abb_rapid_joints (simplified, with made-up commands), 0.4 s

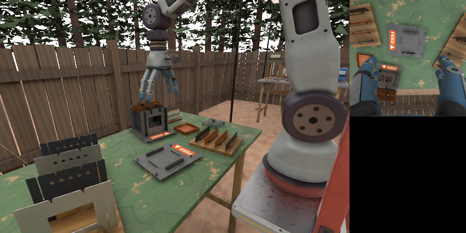R joints -12 10 108 0 62 -78, 743 92 288, 0 0 -100, 0 100 0, 126, tips 18 -74 147, 18 74 147, -18 74 147, -18 -74 147. Torso joints 391. Camera 274 558 414, 62 -72 -32, -76 -65 -2
MoveAbsJ [-11.5,9.9,108.2,0.0,61.9,-78.5], v10, fine, tool0;
g_MoveTo 126.1;
Set_thumb [18.4,-73.8,146.7];
Set_index [18.4,73.6,146.7];
Set_middle [-18.4,73.6,146.7];
Set_ring [-18.4,-73.6,146.7];
Set_torso [390.6];

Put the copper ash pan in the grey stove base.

MoveAbsJ [-10.5,9.7,107.3,0.0,63.0,-77.0], v30, fine, tool0;
